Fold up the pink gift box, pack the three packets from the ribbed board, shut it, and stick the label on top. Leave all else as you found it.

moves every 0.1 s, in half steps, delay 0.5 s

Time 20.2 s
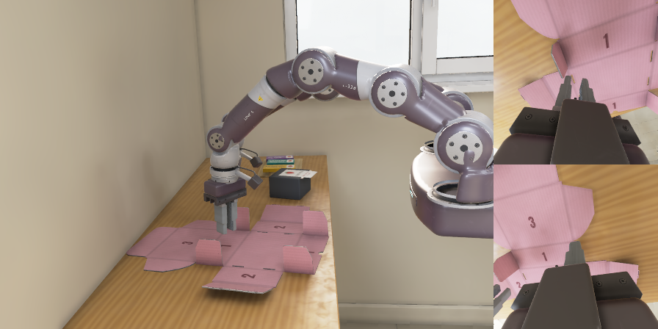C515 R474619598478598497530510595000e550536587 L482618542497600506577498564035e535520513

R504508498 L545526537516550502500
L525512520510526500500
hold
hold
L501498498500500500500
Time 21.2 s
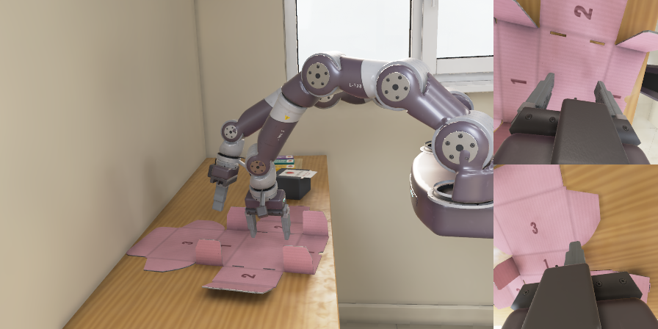C515 R471624597474596495529512595000e549540587 L508632563509596528596500471080e541523521

hold
R504498498
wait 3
R504506498 L504518498
R506514499 L510534497
R507520497 L508534499
R507518497 L504520498
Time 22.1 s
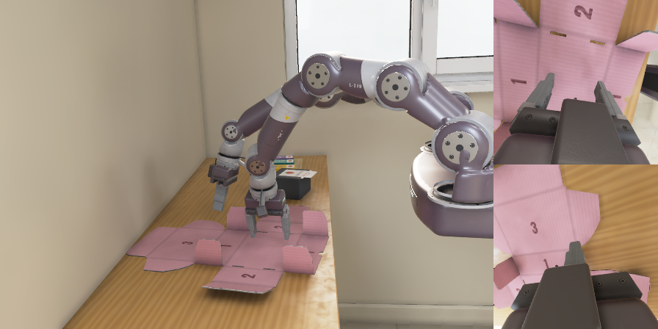C515 R471624597474596495529512595000e549539587 L507632563509596528596499471080e540523521

R507512497 L501512498
R510508497 L501516498
R512504497 L501518498
R516498494
R522482494502500501500
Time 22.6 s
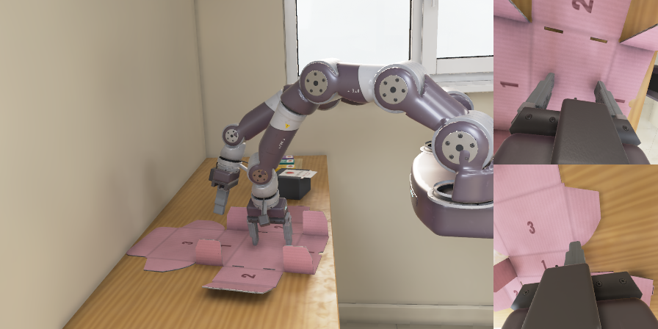C515 R472628597474596495529512595000e549541587 L508637563509596528596499471079e540527522

R530472489502502501500
R537468487
R540470485500500500500
R546476484
R552484483498500499500
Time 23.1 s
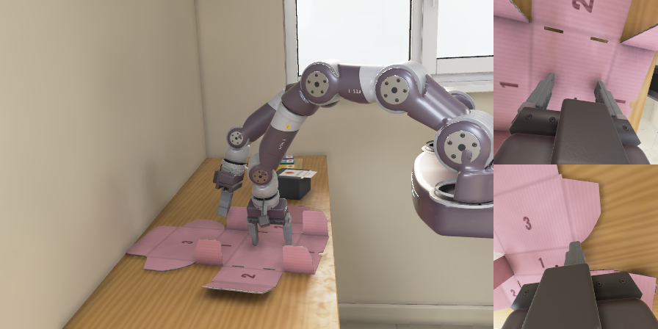C515 R475628596473596496529512595000e549539587 L508637563509596528596500471079e539528522

R554490482
R556498481500500497500
R553506481501500498500
R552512483
R546518484
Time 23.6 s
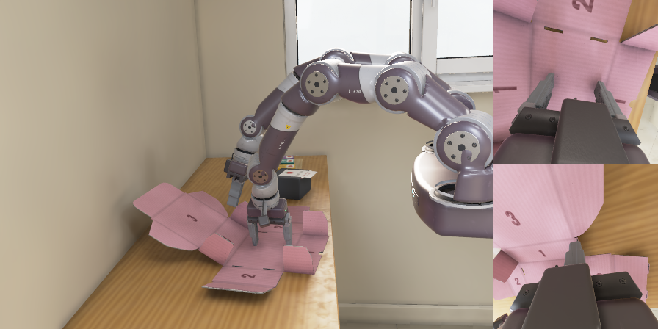C515 R483620593470595497529512595000e555524585 L508637563509596528596500471079e539528522

R535518488500500497500
R506508499
R473496513498500496500
R450492518497500493500
R439494520497498493500
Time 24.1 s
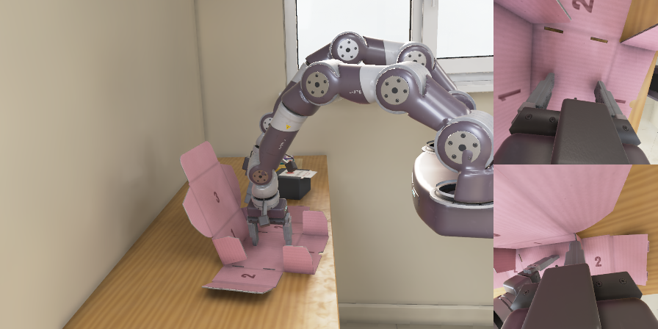C515 R496618589468595498530512595000e562514582 L508637563509596528596500471079e539528522

R442500520499500494500 L501518498500500500500
R451500517500500497500
R477486508500500497500
R507470497498500496500
R549464483497498490500
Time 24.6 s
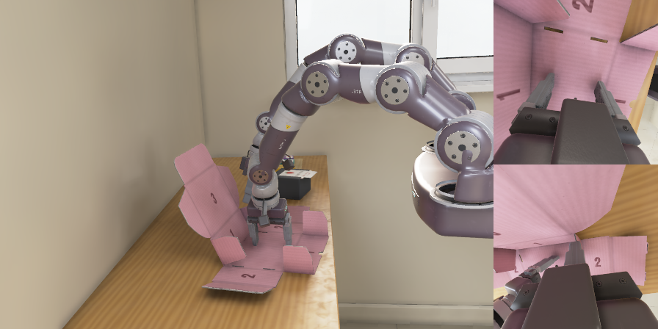C515 R492618590471596497530512595000e561515583 L508637563509596528596500471079e539528522

R583468473496498485500
R608482466496498482500
R621498461494498481500
R626506458494498484500
R626510458496498485500
